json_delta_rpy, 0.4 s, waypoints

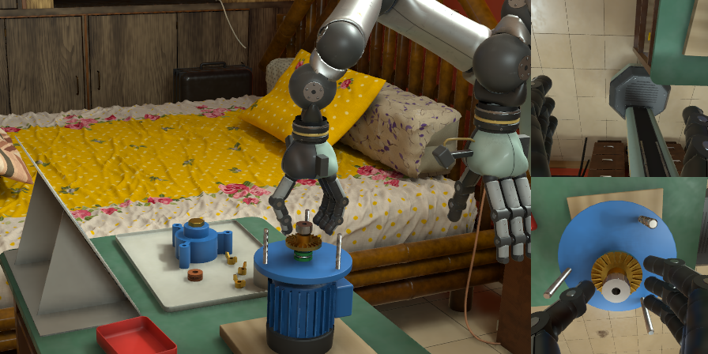R 577 -101 248, 0 -1 -100, -100 -2 0, 50, tips 0 -34 145, 23 32 146, 0 33 147, -23 32 146. L 449 214 338, 0 0 -100, 0 -100 0, 126, tips 0 76 145, 23 -74 147, 0 -74 147, -23 -74 147. Base. Camera 1162 1165 781, -36 -88 -31, -93 37 2

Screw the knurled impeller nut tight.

{"right": {"position": {"x": -21.3, "y": -13.1, "z": 0.0}, "rotation": {"roll": 0.0, "pitch": 0.0, "yaw": 0.1}, "thumb": {"thumb_x": 0.0, "thumb_y": 0.0, "thumb_z": -0.1}, "index": {"index_x": 0.0, "index_y": 0.4, "index_z": 0.1}, "middle": {"middle_x": 0.0, "middle_y": 0.9, "middle_z": 0.0}, "ring": {"ring_x": 0.0, "ring_y": 0.0, "ring_z": 0.1}}, "left": {"position": {"x": -0.1, "y": -0.6, "z": 0.4}, "rotation": {"roll": 0.0, "pitch": -0.1, "yaw": 0.0}}, "base": {"forward": 0.3, "left": 0.0, "turn_left": 0.0}}
